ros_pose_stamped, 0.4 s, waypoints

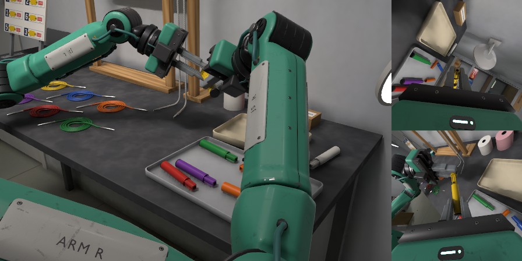R 622 -279 181, 29 77 -57, 63 -60 -49, 18. L 693 -201 175, 36 -82 -45, 34 -33 88, 12. Camera 52 -691 435, 70 56 -45, 62 -78 -1
right_pose: {position: {x: 0.6219, y: -0.2794, z: 0.1806}, orientation: {x: -0.850, y: -0.247, z: -0.280, w: 0.372}}
right_gripper: {position: 0.0180}
left_pose: {position: {x: 0.6926, y: -0.2012, z: 0.1748}, orientation: {x: 0.814, y: 0.246, z: 0.061, w: 0.523}}
left_gripper: {position: 0.0118}

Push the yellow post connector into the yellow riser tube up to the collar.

right_pose: {position: {x: 0.6218, y: -0.2795, z: 0.1806}, orientation: {x: -0.850, y: -0.247, z: -0.281, w: 0.372}}
right_gripper: {position: 0.0000}
left_pose: {position: {x: 0.6910, y: -0.2028, z: 0.1754}, orientation: {x: 0.817, y: 0.247, z: 0.058, w: 0.517}}
left_gripper: {position: 0.0000}
